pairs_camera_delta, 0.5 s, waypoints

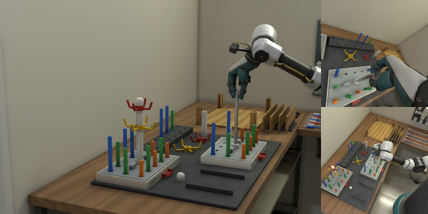R 264 -42 1604, 0 98 21, -46 -19 87, 15, tips 15 32 124, 24 62 125, 7 62 125, -10 40 66, -22 39 59. Base. Camera 541, 0 -98 -22

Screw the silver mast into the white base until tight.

position x=+1 y=-1 z=+3 rotation rx=+0.0 ry=-50.2 rz=-11.0 grip=+1 thumb thumb_x=+0 thumb_y=+0 thumb_z=+0 index index_x=+0 index_y=+0 index_z=+0 middle middle_x=+0 middle_y=+0 middle_z=+0 ring ring_x=+0 ring_y=+0 ring_z=+0 little little_x=+1 little_y=+0 little_z=+0 | base forward=+1 left=+0 turn_left=+0.0
